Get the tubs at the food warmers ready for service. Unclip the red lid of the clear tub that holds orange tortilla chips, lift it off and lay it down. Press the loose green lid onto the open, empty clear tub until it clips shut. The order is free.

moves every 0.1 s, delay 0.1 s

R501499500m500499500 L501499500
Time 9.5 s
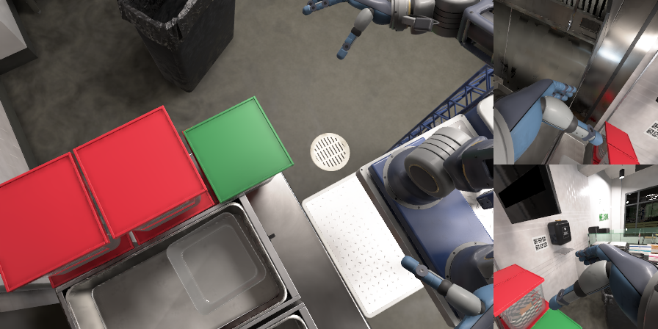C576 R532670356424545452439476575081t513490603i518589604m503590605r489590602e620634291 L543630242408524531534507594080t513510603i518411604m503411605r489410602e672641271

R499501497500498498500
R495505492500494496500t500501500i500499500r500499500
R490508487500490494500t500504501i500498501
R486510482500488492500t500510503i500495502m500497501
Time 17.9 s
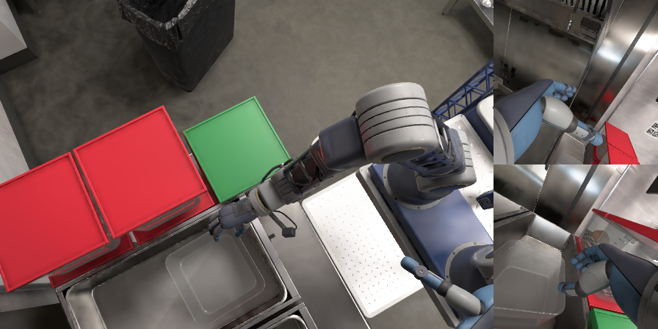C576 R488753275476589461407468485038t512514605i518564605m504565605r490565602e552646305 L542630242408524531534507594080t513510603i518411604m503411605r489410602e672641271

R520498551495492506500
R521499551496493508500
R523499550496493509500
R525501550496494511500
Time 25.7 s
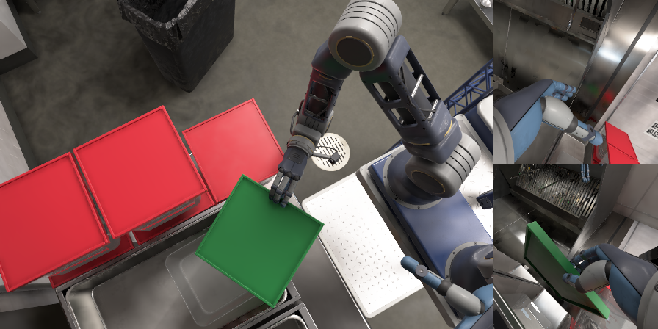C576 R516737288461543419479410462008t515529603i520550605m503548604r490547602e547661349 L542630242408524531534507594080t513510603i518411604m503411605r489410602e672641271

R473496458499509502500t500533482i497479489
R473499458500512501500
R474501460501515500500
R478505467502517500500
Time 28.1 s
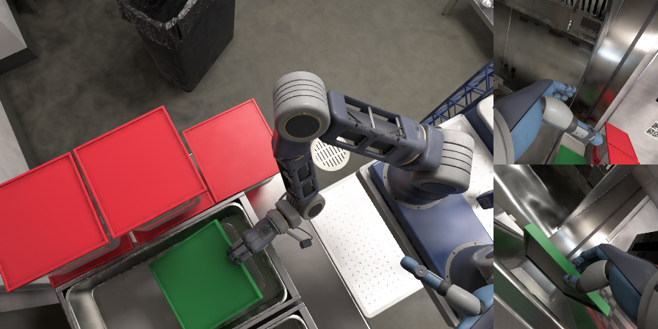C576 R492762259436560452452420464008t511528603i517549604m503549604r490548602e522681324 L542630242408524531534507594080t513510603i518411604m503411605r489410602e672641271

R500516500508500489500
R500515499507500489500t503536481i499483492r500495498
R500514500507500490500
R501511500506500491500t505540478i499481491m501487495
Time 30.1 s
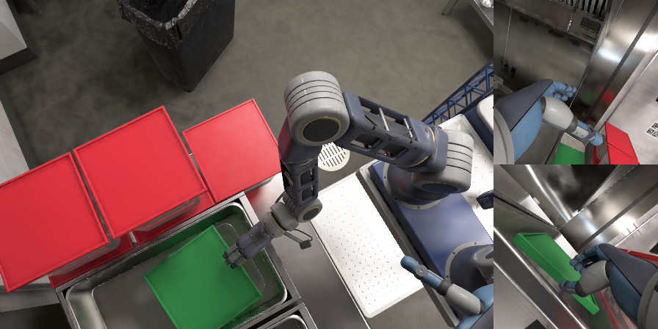C576 R493768259453581465435441451031t513517604i518561605m503562605r489562602e527671319 L542630242408524531534507594080t513510603i518411604m503411605r489410602e672641271

R488481495506498489500t500494500i500506500m500506500r500505500
R479486489507498486500t500495500i500505500r500505500
R471492485508499485500t500495500i500505500m500505500r500506500
R468496481508500485500t500494500i500506500m500505500r500506500
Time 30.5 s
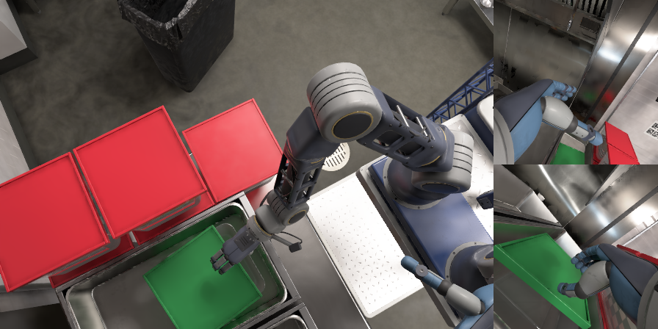C576 R486762256469590471428457445043t512511604i518567605m503568605r489568602e536659317 L542630242408524531534507594080t513510603i518411604m503411605r489410602e672641271

R467499480509500486500m500505500
R468501479509500486500t500493500i500506500m500506500r500506500
R470501478510501486500t500496500r500504500
R471501478511502486500t500493500i500507500m500507500r500507500
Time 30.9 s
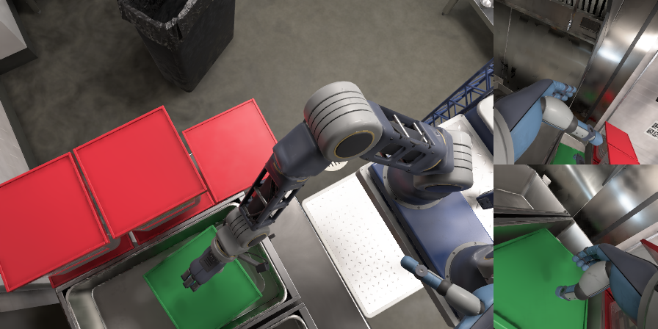C576 R472762247489598484421482441056t512505604i518574605m503574605r489574602e536660309 L542630242408524531534507594080t513510603i518411604m503411605r489410602e672641271

R472501477511503486500t500496500i500504500m500504500r500504500
R473502479511503487500t500493500i500506500m500506500r500507500
R474502480511503488500m500504500
R478501483510503490500t500496500i500504500m500504500
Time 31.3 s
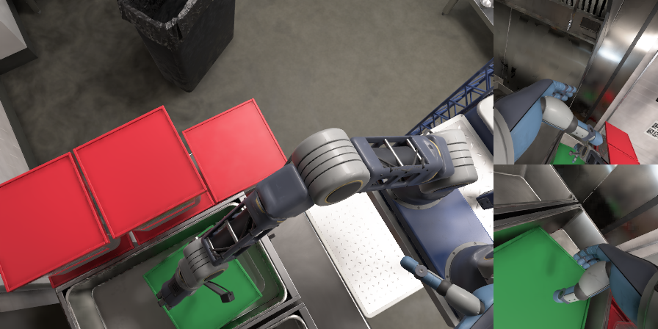C576 R460764238510600500418508444069t512498604i518580605m503580605r489581602e532667292 L542630242408524531534507594080t513510603i518411604m503411605r489410602e672641271

R482500486510503492500
R485500490508503494500
R490500493506502495500
R495499497
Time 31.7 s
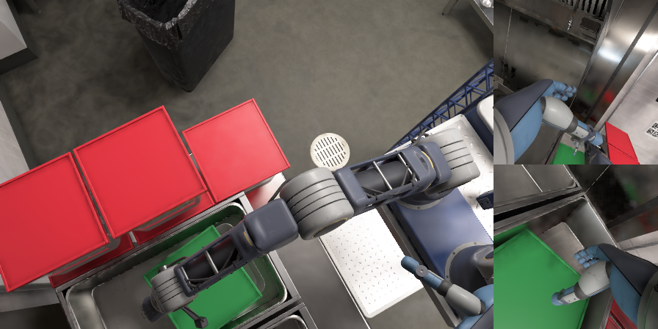C576 R452764232522597512418525449075t512496604i518583605m503583605r489583602e528679279 L542630242408524531534507594080t513510603i518411604m503411605r489410602e672641271

hold
R501498501500500500500
hold
hold
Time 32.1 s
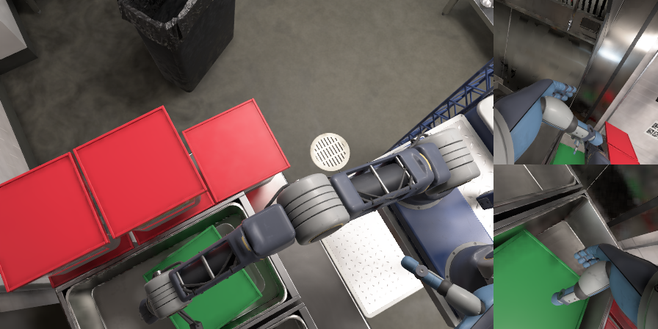C576 R452764232524596514418528450075t512496604i518583605m503583605r489583602e527683278 L543630242408524531534507594080t513510603i518411604m503411605r489410602e672641271

hold
hold
hold
R501499502
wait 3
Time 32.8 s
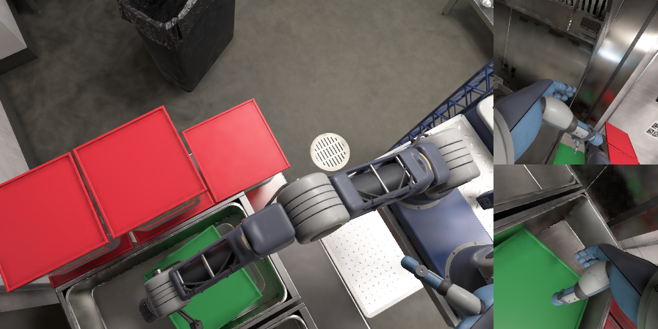C576 R452764232524596514418528450075t512496604i518583605m503583605r489583602e527682278 L542630242408524531534507594080t513510603i518411604m503411605r489410602e672641271

R507505492500501500500
R512512485
R512517486
R508517493
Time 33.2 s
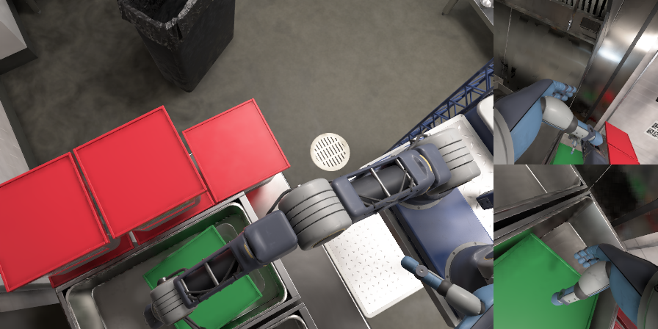C576 R455768228524596514417528451075t512496604i518583605m503583605r489583602e527683275 L542630242408524531534507594080t513510603i518411604m503411605r489410602e672641271

R506512501
R506507507
R507502511
R509500512
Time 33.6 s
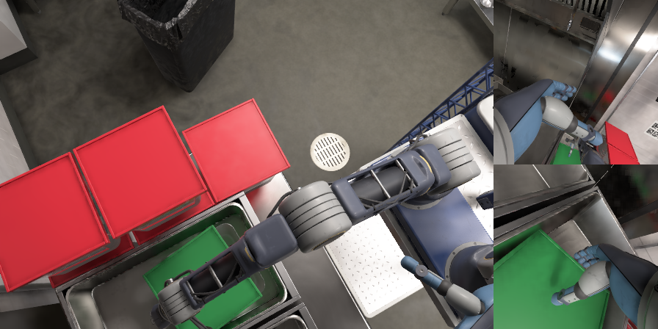C576 R457773229524596514417528451075t512496604i518583605m503583605r489583602e528684274 L542630242408524531534507594080t513510603i518411604m503411605r489410602e672641271

R509499512
R508499512
R508499513
R508499512
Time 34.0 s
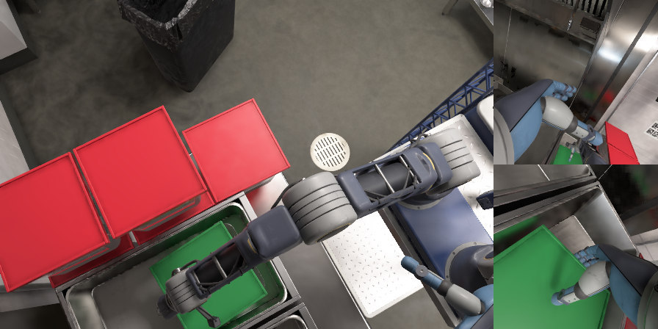C576 R460773234524596514417527451075t512496604i518583605m503583605r489583602e529679277 L542630242408524531534507594080t513510603i518411604m503411605r489410602e672641271

R508498510
R506498508
R506499508
R504498507
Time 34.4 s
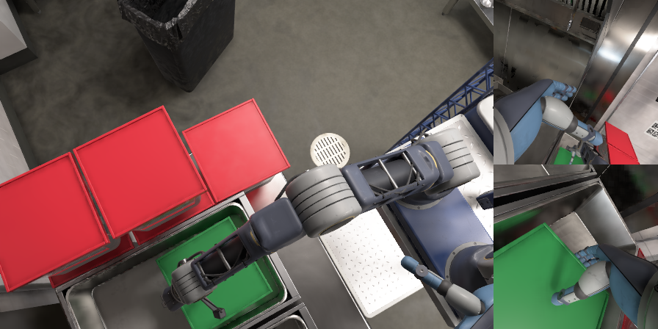C576 R463773238524596514417528451075t512496604i518583605m503583605r489583602e530675280 L542630242408524531534507594080t513510603i518411604m503411605r489410602e672641271

R499495502
R495490498
R496479497
R498470498
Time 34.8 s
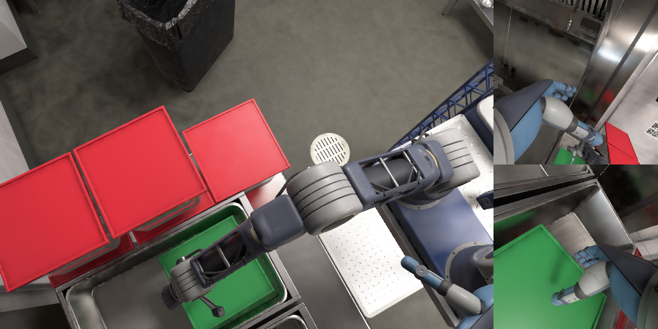C576 R462770238524596514417528451075t512496604i518583605m503583605r489583602e530674281 L542630242408524531534507594080t513510603i518411604m503411605r489410602e672641271

R500478500
R501492501
hold
hold
R503500512498504505500t500505501i500496501m500499500r500497500
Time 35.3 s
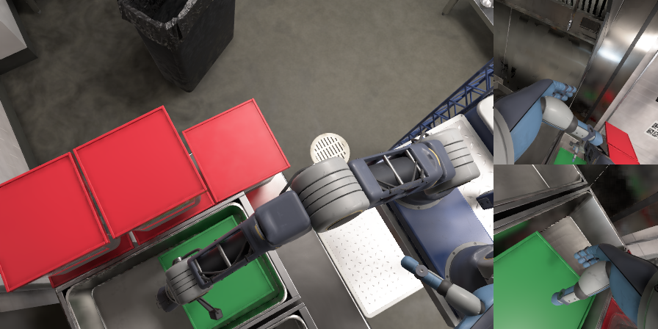C576 R462763238524596514417528451075t512496604i518583605m503583605r489583602e532671282 L542630242408524531534507594080t513510603i518411604m503411605r489410602e672641271

R505500523496507510500t501515501i500491501m500496500r500494500
R506500528496508513500t500505500i500494500m500495500r500495500
R506501527496508513500t500502499m500495500r500495500
R506501527495508512500t500500499i500497499m500495500r500495500
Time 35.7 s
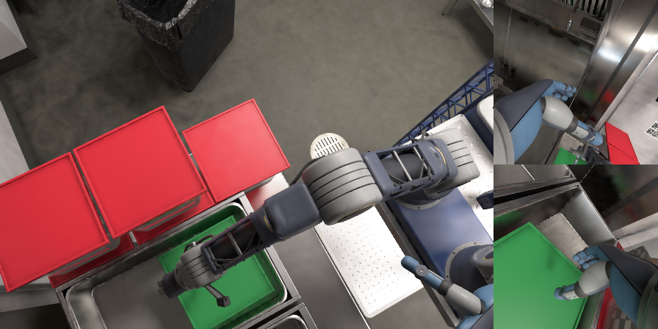C576 R462764246513599508411515457060t513505605i518576606m503580605r489579602e536664284 L543630242408524531534507594080t513510603i518411604m503411605r489410602e672641271

R506500528495508512500t500503500i500495500m500495500
R506500527496508512500t500505500i500494500m500495500r500495500
R506501526496508512500t500505500i500494500m500495500r500495500
R506501527495509512500t500504500i500495500m500495500r500495500
